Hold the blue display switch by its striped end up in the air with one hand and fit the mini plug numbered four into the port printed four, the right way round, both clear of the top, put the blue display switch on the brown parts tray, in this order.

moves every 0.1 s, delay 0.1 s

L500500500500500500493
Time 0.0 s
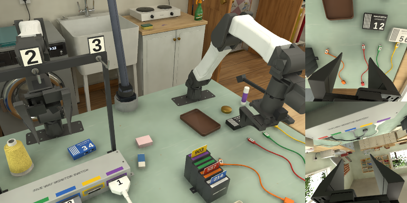C533 R436603369535552423591500541075 L578624414499600502591500542075

R500499501499496502500 L497502498498502500500
R500498502498491506500 L492504494496504500489
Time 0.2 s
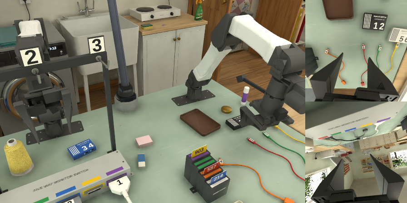C533 R436603369537552423590501544075 L578624414499600500591501541060

R500498507497484510500 L486508490493507500500
R499498512496478513500 L480510485490510500493
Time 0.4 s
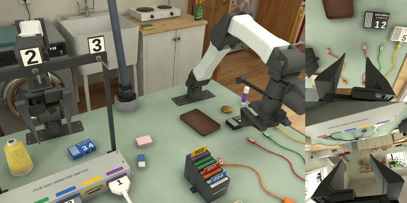C533 R436603370541554427584509554075 L575626411499600496593503537053

R498500519495475516500 L477511482488512500500
R499503524494474517500 L477511481487513500492
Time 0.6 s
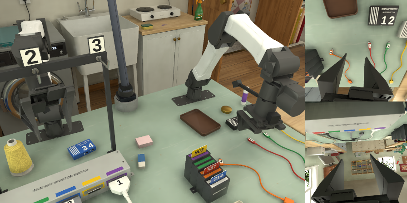C533 R435603373546555431575516564075 L572628409499600490595504531052

R499507528494475518500 L477512481487513500500
R500511530494475519500 L476512481487513500493
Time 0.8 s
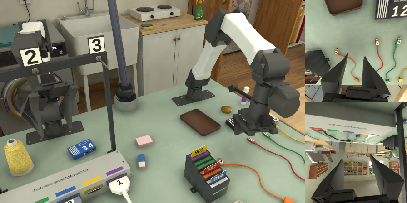C533 R435604378551558436562527574075 L568630405498598482597506523044

R502519532495475520500 L476512481487513500500
R502525532496475521500 L475512482487513501492
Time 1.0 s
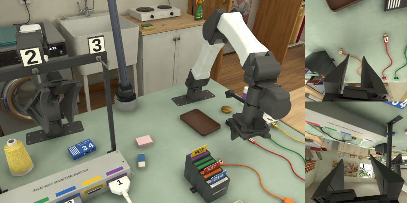C533 R435606383553562442545537581075 L563633401496597475599508514037

R503528530497476522500 L477511484488511501500
R503530526499477522500 L480510486490509500500
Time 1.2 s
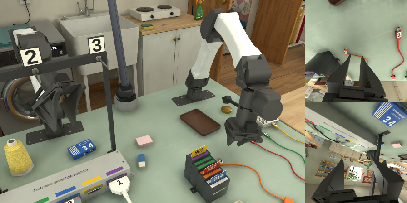C533 R436611389553568449526544586075 L559635398494594468599509506029

R504532522501477523500 L487506490493507500500
R504533518503477522500
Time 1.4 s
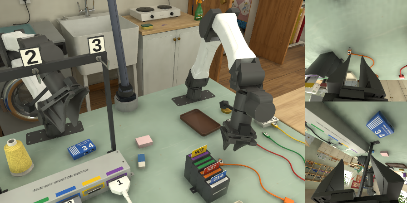C533 R437617394550575457507547588075 L557637396492593464600509501029

R505532515506477522500
R504531511508477521500 L498499500
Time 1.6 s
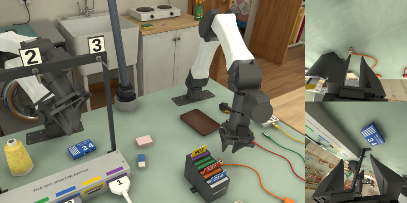C533 R438624397543585469482542589075 L556637395492593463600509500029

R501528508510477521500
R499525507512476520500
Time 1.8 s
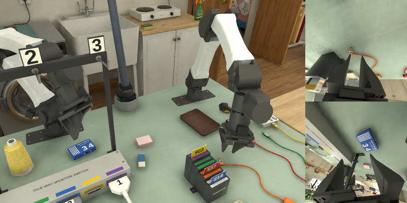C533 R439628398538590477468536588075 L556637395492593463600509500029

R495520506514477518500
R493514505515477516500
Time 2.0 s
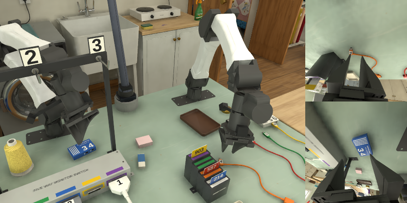C533 R437633399526596493448520583075 L556637395492593463600509500029

R493509504514479513500
R494506503512482511500
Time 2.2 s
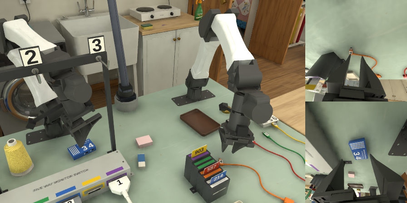C533 R436635400518598505436508576075 L556637395492593463600509500029

R495502502508488507500
hold
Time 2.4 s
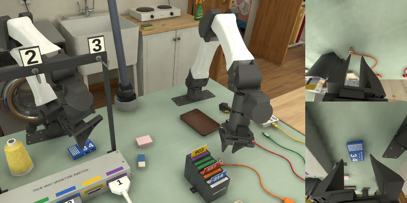C533 R435635401513599510431502572075 L556637395492593463600509500029

R499500500502498501500
hold
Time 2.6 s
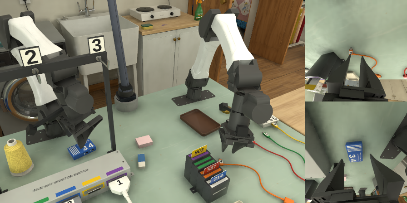C533 R435635401512599512430500571075 L556637395492593463600509500029

L498498500499501500492
R500504498499500501500 L497499499498499500500
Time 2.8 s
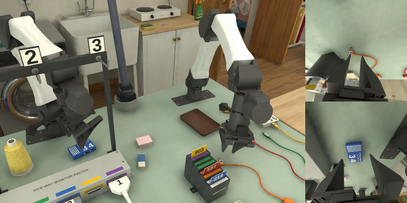C533 R435636401512599512430500571075 L556637395492593463600509500021

R498512495497499503500 L495502498497497500500
R496520494496499504500 L493505497495496501500
